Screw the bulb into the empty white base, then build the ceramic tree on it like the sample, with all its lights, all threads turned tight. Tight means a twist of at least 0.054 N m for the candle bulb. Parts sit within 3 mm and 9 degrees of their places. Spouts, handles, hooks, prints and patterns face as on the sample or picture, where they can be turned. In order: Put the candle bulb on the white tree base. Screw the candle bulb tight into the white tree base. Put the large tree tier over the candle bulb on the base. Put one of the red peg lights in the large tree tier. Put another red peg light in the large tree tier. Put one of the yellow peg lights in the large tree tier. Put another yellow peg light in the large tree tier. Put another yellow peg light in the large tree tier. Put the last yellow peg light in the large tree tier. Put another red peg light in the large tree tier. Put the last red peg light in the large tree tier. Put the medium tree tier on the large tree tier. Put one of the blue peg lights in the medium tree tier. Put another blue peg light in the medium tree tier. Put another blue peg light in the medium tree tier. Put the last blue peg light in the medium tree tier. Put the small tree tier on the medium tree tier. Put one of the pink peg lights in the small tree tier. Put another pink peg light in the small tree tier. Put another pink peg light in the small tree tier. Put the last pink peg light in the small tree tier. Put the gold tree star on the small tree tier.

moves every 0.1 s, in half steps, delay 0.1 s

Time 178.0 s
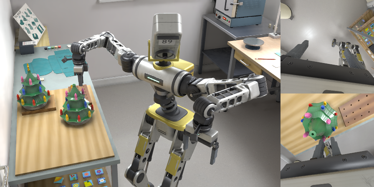C531 R418725666500600500500500600021e452684728 L558709496500600500426500567110e615658539

R465540576500536500500
R465542576500536500500
R465544578502536500500
R465544578502536502500
R467542578500536502500e522504507
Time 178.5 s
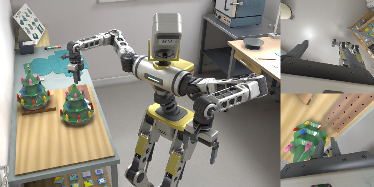C531 R409735687501600500534500594021e464682733 L558709496500600500426500567110e615658539

R467542576500534500500
R465544576500534500500
R465544576502536500500
R467542576502536500500
R467542576502536502500e488512497
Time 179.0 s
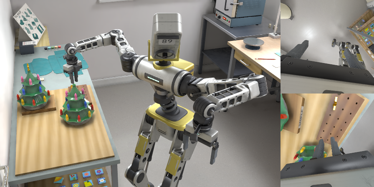C531 R399747708501600500563500578021e466683734 L558709496500600500426500567110e615657539

R465546576500536502500e480516495
R465546572500534500500e476516492
R474542558502526500500
R481536541502518502500
R491522521500510502500
